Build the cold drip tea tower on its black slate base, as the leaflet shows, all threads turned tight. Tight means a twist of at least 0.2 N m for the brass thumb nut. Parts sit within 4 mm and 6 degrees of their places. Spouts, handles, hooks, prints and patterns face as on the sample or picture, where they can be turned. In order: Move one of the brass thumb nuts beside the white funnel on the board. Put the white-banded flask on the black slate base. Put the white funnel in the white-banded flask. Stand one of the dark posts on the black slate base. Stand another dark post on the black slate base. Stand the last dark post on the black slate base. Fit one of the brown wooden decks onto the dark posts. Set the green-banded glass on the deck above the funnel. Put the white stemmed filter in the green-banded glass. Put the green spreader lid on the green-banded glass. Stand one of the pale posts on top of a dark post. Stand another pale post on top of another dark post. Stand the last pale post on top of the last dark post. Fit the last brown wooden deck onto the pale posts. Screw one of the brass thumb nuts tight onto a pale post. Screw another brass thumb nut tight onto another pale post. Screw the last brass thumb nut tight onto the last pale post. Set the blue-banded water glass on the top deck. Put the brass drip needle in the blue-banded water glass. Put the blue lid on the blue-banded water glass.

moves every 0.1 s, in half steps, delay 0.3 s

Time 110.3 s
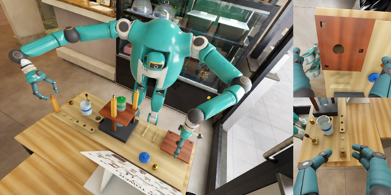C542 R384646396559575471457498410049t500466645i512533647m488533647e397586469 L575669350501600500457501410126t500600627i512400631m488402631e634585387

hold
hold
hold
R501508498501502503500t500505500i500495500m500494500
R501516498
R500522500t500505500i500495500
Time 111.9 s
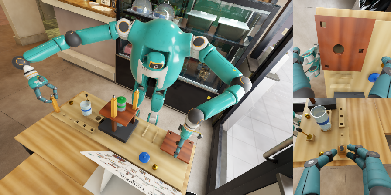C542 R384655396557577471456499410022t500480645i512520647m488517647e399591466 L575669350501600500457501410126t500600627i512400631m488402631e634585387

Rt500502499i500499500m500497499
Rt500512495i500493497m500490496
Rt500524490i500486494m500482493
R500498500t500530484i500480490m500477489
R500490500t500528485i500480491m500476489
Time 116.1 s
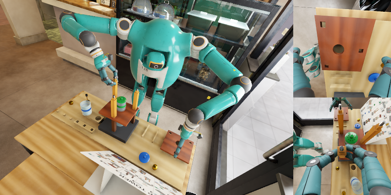C542 R474611397558577472459498409013t500484645i512515646m488515647e395567473 L575669350501600500457501410126t500600627i512400631m488402631e634585387

R500520500
R499520502
R499518502
R499516502
R499516502
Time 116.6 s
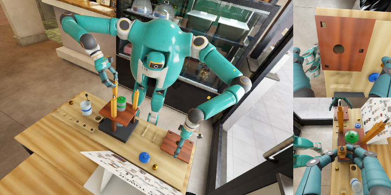C542 R474614397558576472459497409013t500484645i512515646m488515647e395569473 L576669350501600500457501410126t500600627i512400631m488402631e634585387

hold
Rt500527486i500479491
R498510499
R498504499
R500502500
hold
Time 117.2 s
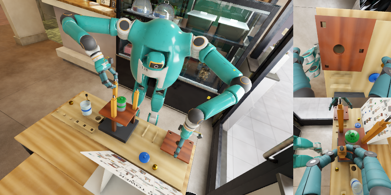C542 R474615397558576471459497409013t500484645i512515646m488514647e395569474 L576669350501600500457501410126t500600627i512400631m488402631e634585388

hold
hold
Rt500521490i500484493m500482492 L499512497498502499500t500496504i500503501m500505503
Rt500507497i500494498m500494498 L500526496t500488510i500511506m500513508
Rt500499500i500501500m500501500 L501536498t500488510i500511506m500513508
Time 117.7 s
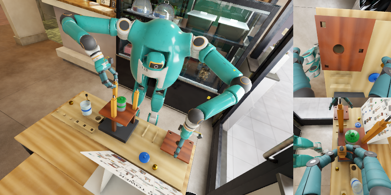C542 R474615397558577472459498409013t500484645i512515646m488515647e395569473 L575669350501600500457500410126t500600627i512400631m488402631e634585387

Rt500498500i500502500m500502500 L501536498t500488510i500512508m500511508
Rt500497500i500503500m500503500 L500528500t500488508i500511507m500512508
Rt500496500i500504500m500504500 L500518500t500487508i500512508m500511507
Rt500492500i500508500m500509500 Lt500486506i500512508m500513506
Rt500494500m500507500 Lt500498500i500511505m500501500
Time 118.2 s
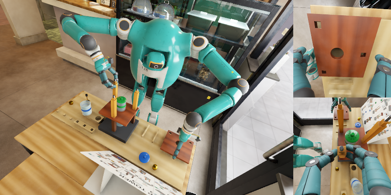C542 R474615397558577472459498409017t500482645i512517646m488516647e395569473 L575676349501600499456500410126t500588637i512411637m488414639e632588387

Ri500505500 Lt500498500i500502500m500505502
Ri500502500 Lt500489504i500507502m500512504
Lt500478508i500512504m500518506
Lt500476509i500515506m500520507
Lt500477508
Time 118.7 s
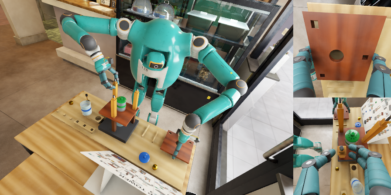C542 R474615397558577472459498409033t500474645i512525646m488524647e395569473 L576678349502600500456500410126t500582641i512421644m488421643e631590387

hold
Li500515505
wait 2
R494492503t500491500i500508500m500509499 L502492501
R487482507i500509500 L502478501
R477470513m500508500 L498450499
R469462519500498500500m500504500 L500426500
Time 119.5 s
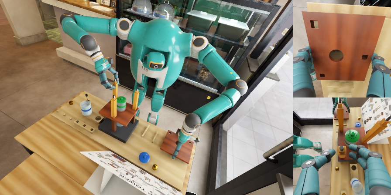C542 R474615397558577472459498409034t500474645i512525647m488525647e395569473 L575678349501600499456500410126t500579643i512422644m488422644e632590387

R460456528500496500500 L500408500
R453450531501494498500 L500398500
R450446521501494498500 L496394500e512442500
R451448507501494498500 L490396501e505444496
R458462498501494498500 L479398505
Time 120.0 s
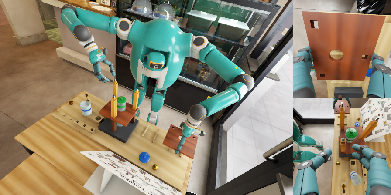C542 R466605403558577473460498408051t500465645i512534647m488534647e395560482 L575660349501600499456500410126t500579643i512422644m488422644e635582388

R470480493501496498500 L469402511
R483498493501498498500 L456404515t500477507i500513505m500520507
R495514497 L444414519
L432424520
R500504500 L424432522500498500500
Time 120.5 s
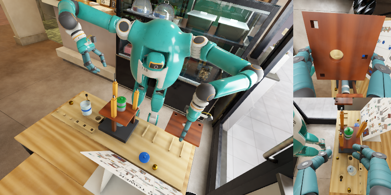C542 R455595403560576476465498407051t500465645i512534647m488534647e396552489 L570631351501600499456500410126t500579643i512422644m488422644e636568387

L418440526
L411448529
L409452528
L409452528
L409452528
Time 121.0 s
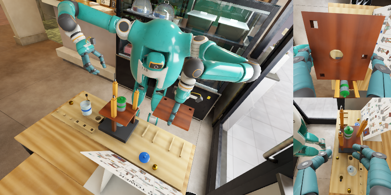C542 R455597403561576476465499406051t500465645i512534647m488534647e396553489 L549612358501600499457499410126t500579643i512421643m488421644e622561379

L411454529e414470490
L411454529e413468496
L409454528e409470500
R500502500 L409456530502498501500e408472507
L409458530t500478507m500522507e409460516
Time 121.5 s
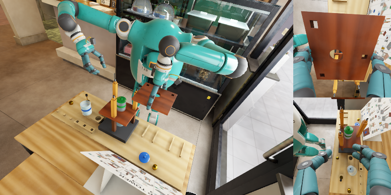C542 R455597403561576476465499406051t500465645i512534647m488534647e396553489 L527600364501600499457500410126t500579643i512421643m488421644e599555374

L406462531e409452525
L406476531e409466528
L415506526
L429530521
L456550515
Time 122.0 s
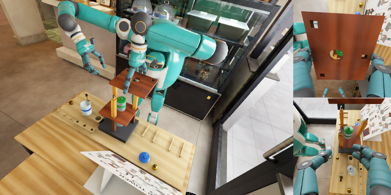C542 R455597403561576476465499406051t500465645i512534647m488534647e396553489 L498588373501600500458500409126t500579643i512421643m488421644e573545377

L480556507
L495544502
L497526501
L500512500
hold
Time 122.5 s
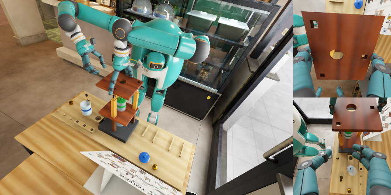C542 R455597403561576476465499406051t500465645i512534647m488534647e396553489 L485597377501600500458500409126t500579643i512421643m488421644e558548381

hold
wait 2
L498504499499498502500
L499508497
L502510496
L501512498
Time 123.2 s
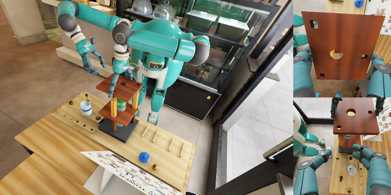C542 R455597403561576476465499406051t500465645i512534647m488534647e396553489 L485601377501600499458500409126t500579643i512421643m488421644e558550380

L500512500
L499514502
L500516500
L500518500
L500516500
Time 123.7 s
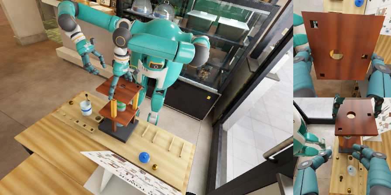C542 R455597403561576476465499406051t500465645i512534647m488534647e396553489 L485604377500600499459499409126t500579643i512421643m488421644e559552380

L500514500
L500510500
L500508500
hold
hold
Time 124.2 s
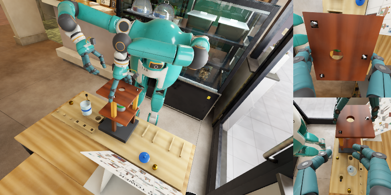C542 R455597403561576476465499406051t500465645i512534647m488534647e396553489 L485609377500600499459499409126t500579643i512421643m488421644e559554379

R503510504501498503500 Lt500484506i500510504m500517506
R505522507501498507500 Lt500495502i500503501m500506502
R508542514502498513500 Lt500501500i500499500m500499500
R511562517504498518500 Lt500502499i500498499m500498499
R515580522506496522500 Lt500503498i500497498m500497498
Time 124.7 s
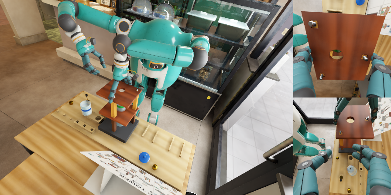C542 R455597403561576476465499406051t500465645i512534647m488534647e396553488 L485610377500600499459499409126t500579643i512421643m488421644e559555379

R518590526507494524500 L500496500t500503497i500496497m500496497
R520596527508494527500 L500488500t500509493i500491493m500491493
R520596527507494529500e497548460 L500478500t500507495i500493495m500493495
R515596522507494529500 L500472500498498504500i500496498
R511598517508494527500 L503468499499494506500
